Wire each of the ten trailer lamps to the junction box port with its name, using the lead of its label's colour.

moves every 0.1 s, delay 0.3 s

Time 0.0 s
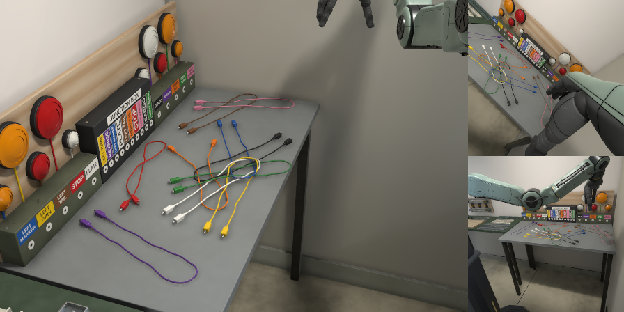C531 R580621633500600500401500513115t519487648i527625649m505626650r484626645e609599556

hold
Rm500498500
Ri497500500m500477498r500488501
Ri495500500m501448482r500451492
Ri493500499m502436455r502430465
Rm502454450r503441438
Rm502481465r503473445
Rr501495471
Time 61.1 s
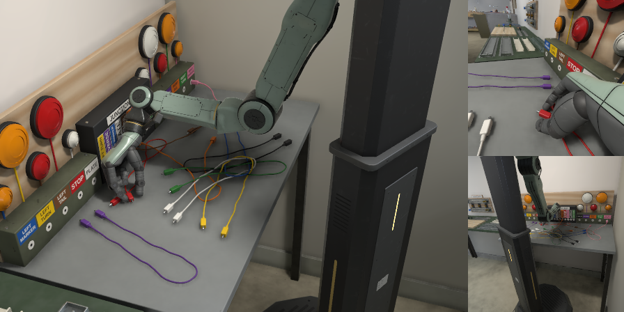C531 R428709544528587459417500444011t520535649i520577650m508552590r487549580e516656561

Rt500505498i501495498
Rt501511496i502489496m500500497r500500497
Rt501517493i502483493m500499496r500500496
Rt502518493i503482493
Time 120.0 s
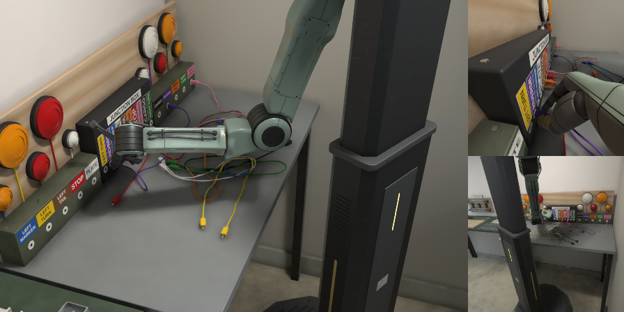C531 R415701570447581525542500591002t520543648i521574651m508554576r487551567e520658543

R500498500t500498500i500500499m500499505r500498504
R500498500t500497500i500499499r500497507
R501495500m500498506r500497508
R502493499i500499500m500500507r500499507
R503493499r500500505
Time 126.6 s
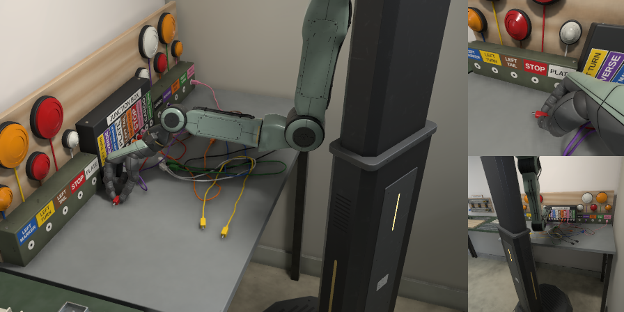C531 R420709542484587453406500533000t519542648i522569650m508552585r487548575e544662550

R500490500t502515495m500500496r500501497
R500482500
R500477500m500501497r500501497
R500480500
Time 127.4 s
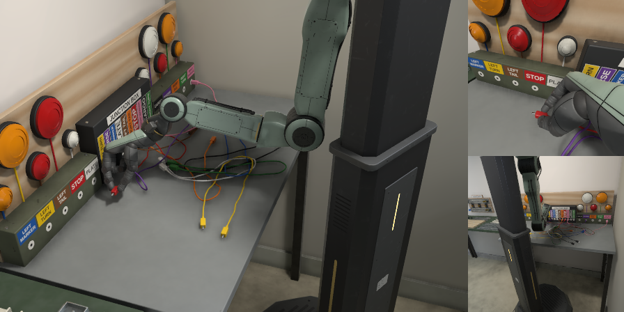C531 R420701542483587453406500533000t519542648i522570650m508553577r487550568e544662550

R499500499500502500500
R499499499500505500500
R499498498500509500500
R498497496500512500500
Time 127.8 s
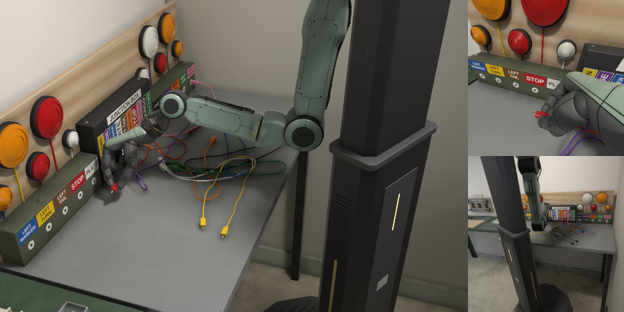C531 R420699542483587453406500533000t519542648i522570650m508554576r487552567e543662550

R497496495500515500500
R496495495500518500500
R496496495500519500500
R496496495500518500500
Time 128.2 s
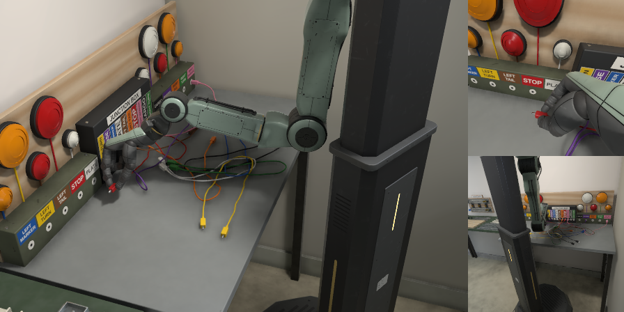C531 R419698542478587455411500545000t519542648i522570650m508554576r487552567e545662549

R496496494500518500500
R496497494500519500500
R496499494500519500500
R496500494500519500500
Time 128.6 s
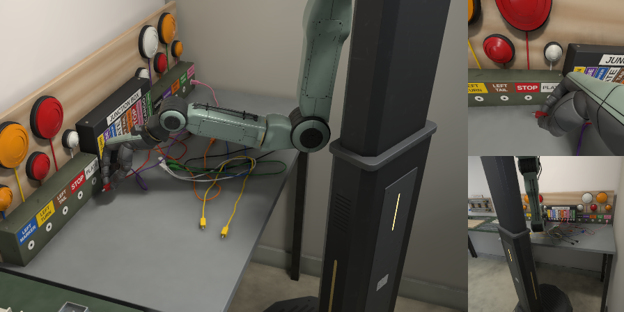C531 R416697540467587463426500567000t519542648i522570650m508554576r487552567e546662549

R496500494500518500500
R495500494500518500500
R495500494500519499500
R495500494500519499500
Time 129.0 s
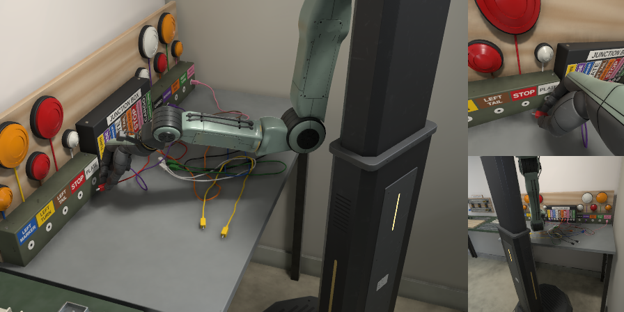C531 R414696538457587474449500586000t519542648i522570650m508554576r487552567e541662547

R496500494500518500500
R497500493500518500500
R498500493500518499500
R498500493500519499500
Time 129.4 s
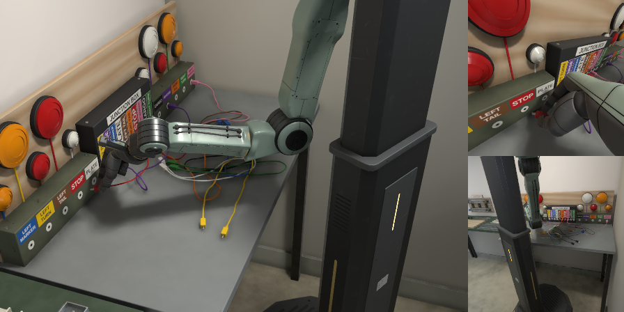C531 R412696536452587487475500597000t519542648i522570650m508554576r487552567e532660542

R499500493500519499500
R499501492500518499500
R498502493500517500500
R497504495500515500500
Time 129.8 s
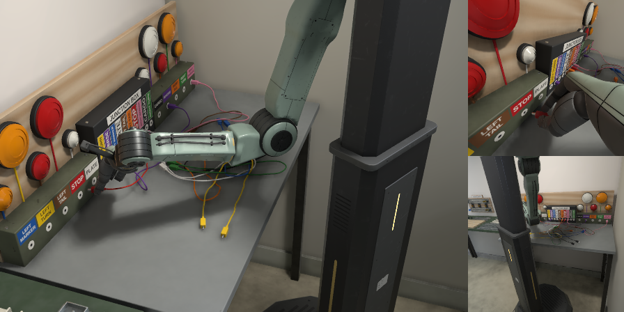C531 R411696534450586501503500600000t519542648i522570650m508554576r487552567e521657536

R494507497500512499500t504516495
R492509499500508499500
R493508501500504499500
R495507501
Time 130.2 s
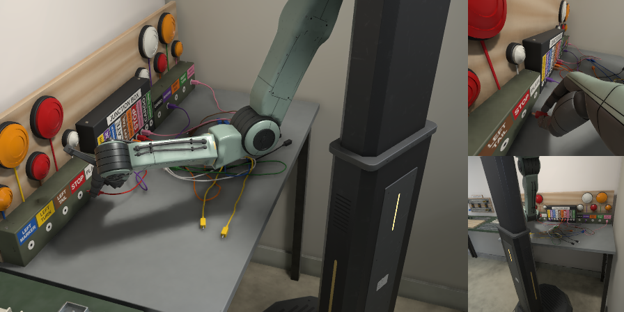C531 R410697531452586514529500596000t519542648i522570650m508554576r487552567e510652530

R498504501
hold
hold
hold
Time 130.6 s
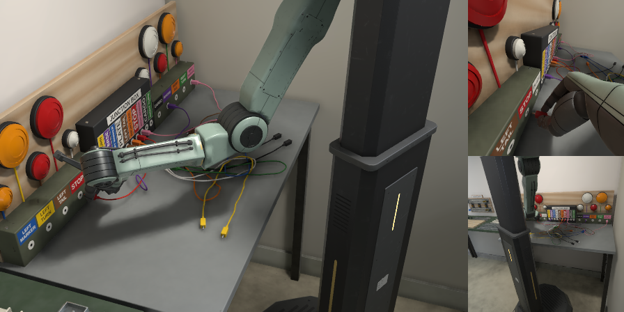C531 R407701532454587518536499593000t520542648i522570650m508554576r487552567e504649527

R497499501500500501500
R495499502
R494500502
R494500501
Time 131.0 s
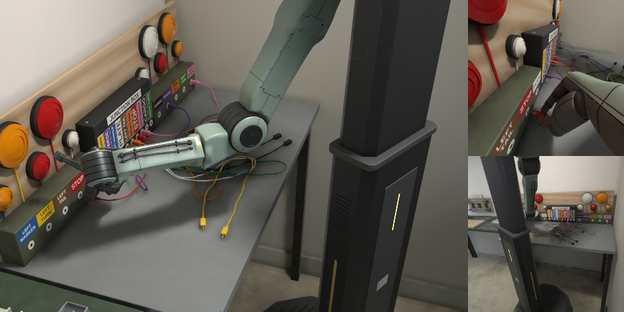C531 R407701532454587518536500593000t520542648i522570650m508554576r487552567e504649527

R495500501
R496500501
R496500501
R496500500
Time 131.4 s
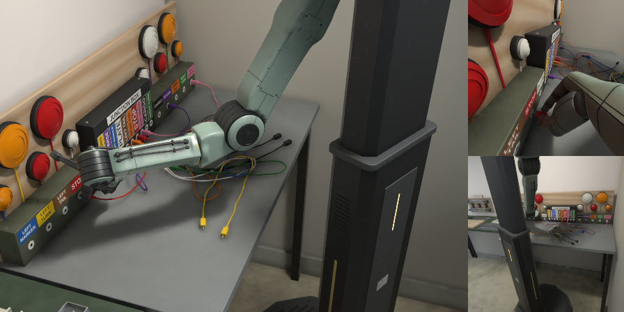C531 R404701533453586518536500593000t520542648i522570650m508554576r487552567e502648527

R496500500
R496500500
hold
hold
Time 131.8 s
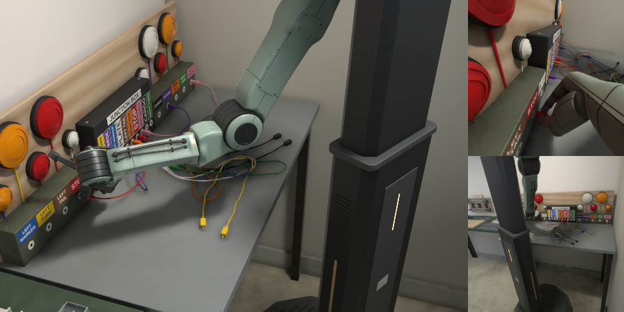C531 R403701533453587518536500593000t519543648i521570650m509554576r487552567e501647527

R496501500t503517494i503482493
Rt504518494i504480493
R495500500t504519493i504480492
R494500500
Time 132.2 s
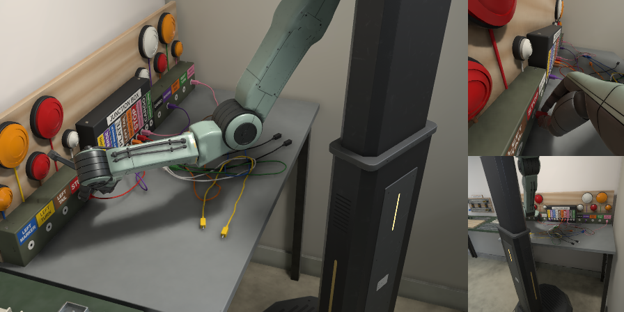C531 R403701533454587518536500593000t519543648i521570650m509554576r487552567e500647527

R493501500
R493501500499500501500
R493501500
R492501500
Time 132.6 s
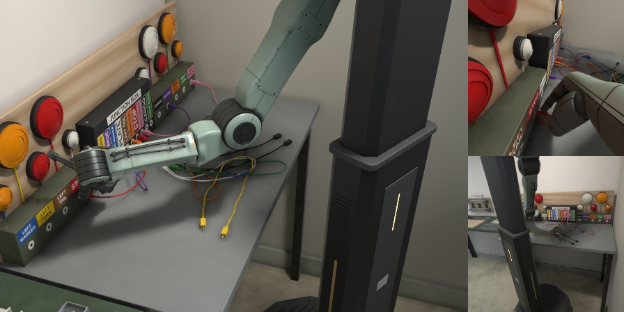C531 R403701533454587519537500593000t519544647i523570650m508554576r487552567e500646527

R491501500t505517495
R491501500
R491500500
hold
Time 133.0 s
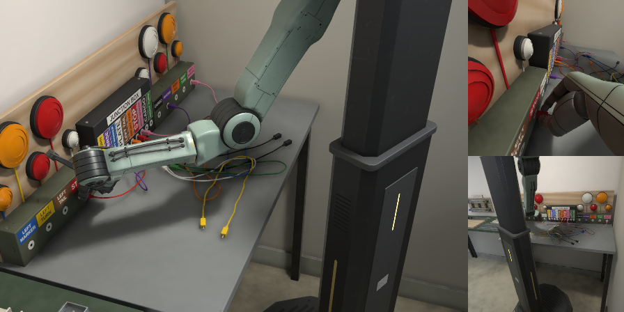C531 R402701533454587518537500593000t519544647i523571650m508554576r487552567e499646527

hold
R497500500
R501500499t504512496i501485495
R501499499t501504499i500495499
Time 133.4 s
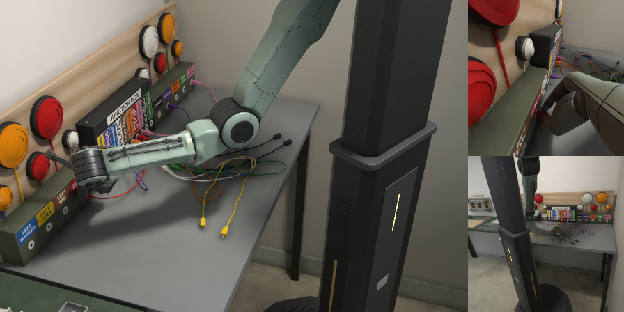C531 R402701533454587518537500593000t519544648i523571650m508554576r487552567e498646526

Rt499500500i500501500
R500498500
R500497500t499500500i500501500
R501495500t499500499
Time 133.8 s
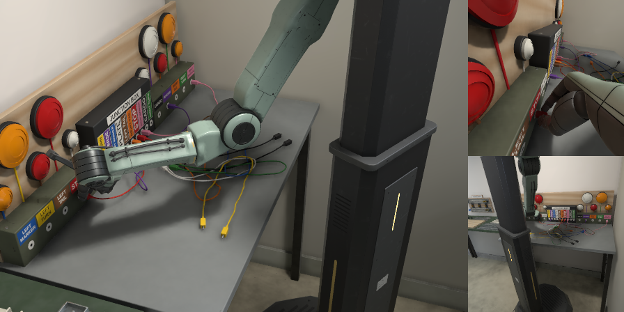C531 R402701533453586518537501593001t519543648i522571650m509554576r487552567e500646527

R502493500t500499499i500501499
R504493499
R506492499t501497501i500501500m500500502r500498505
R511489498t501494501i499503501m500498509r500499506
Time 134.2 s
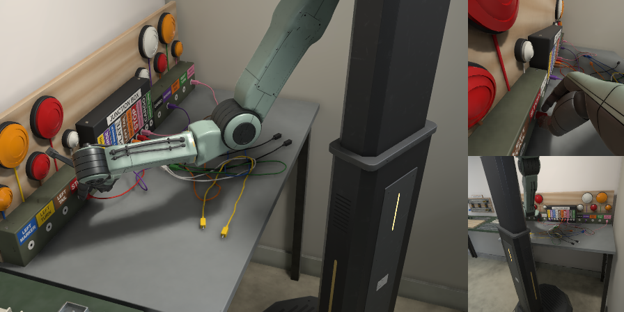C531 R402699533453586518536501593002t518542648i522573650m509554576r487552567e500647527

R517486499500499500500m500498509r500499506
R523487506500496500500i499502500m499499509r500499506
R527489516500494500500m499501506r500498505
R527494529501491500500t500499500m500500503r500498505
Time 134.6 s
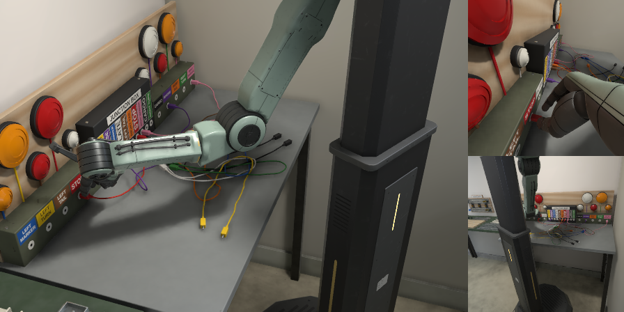C531 R406695532453586518536501593007t519538648i522575650m509552581r487551572e503648527

R525499539501488500500m500501502
R523501546500487500500m500500501
R523501548500487500500
R523502548501486500500
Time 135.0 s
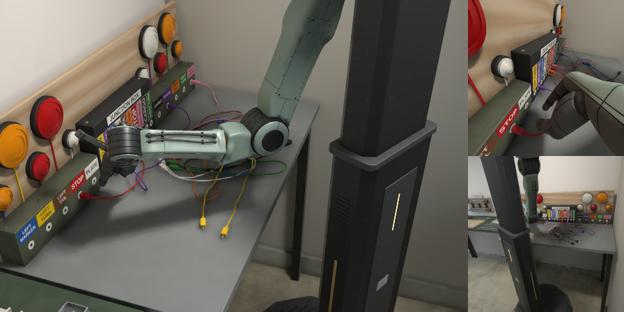C531 R417691540451586512525501597010t519536648i521577650m508552589r487548579e517656534

R523501548501486501500
R522501546501487501500
R520501544501488501500
R518501541501489501500
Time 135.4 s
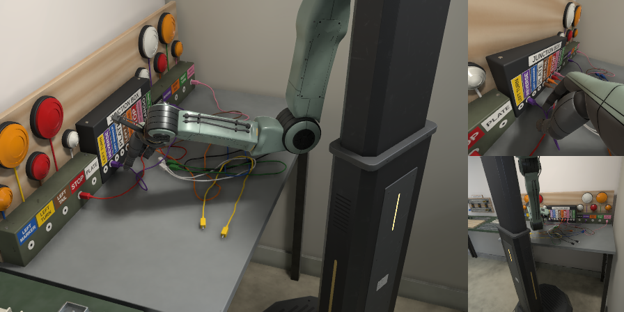C531 R428692560450587501504501600010t519535648i521577650m508552589r487548580e538662546

R517501538501489500500
R516501536500490500500
R516501535500491500500
R515501534501491501500
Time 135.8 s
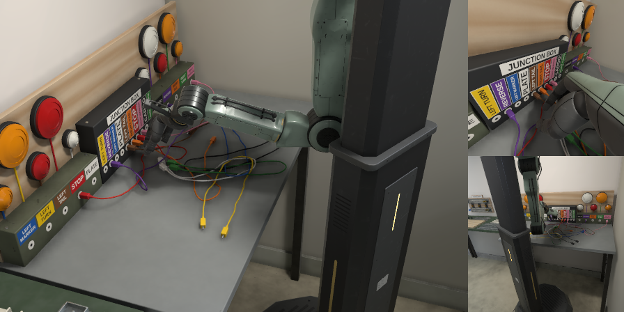C531 R438692578450586492485500599010t519535648i521577650m508552589r487548580e557662549

R515501533501491501500
R515500532501491500500
R515501532500491500500
R514501532500491500500
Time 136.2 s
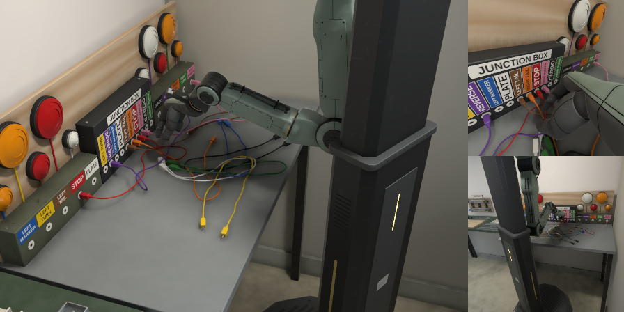C531 R445692593452586484470501595010t519535648i521577650m508552589r487548580e564661544

R514500533501491500500
R515500534501491500500
R516501535501490500500
R517502538501489500500
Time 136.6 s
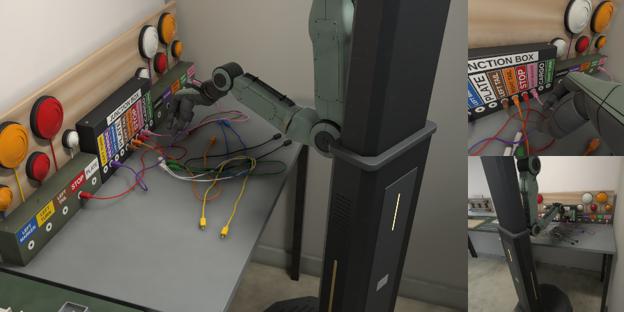C531 R452692606454586477457501590010t519535648i521577650m508552589r487548580e561661540

R519503541500488499500
R520505544500487499500
R520507545501487500500
R518509541501488500500
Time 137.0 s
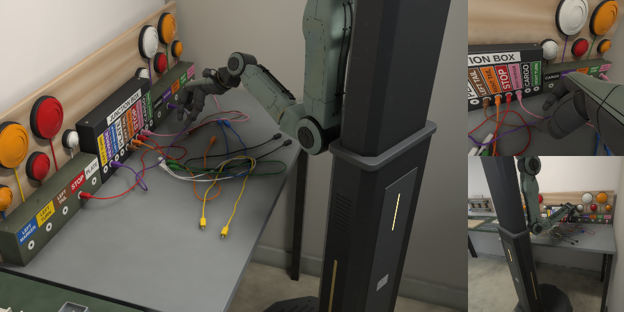C531 R460693622458586471443500582010t519535648i521577650m508552589r487548580e553662544

R515508534500490499500
R511506523500493499500
R506504514501496499500
R502502506
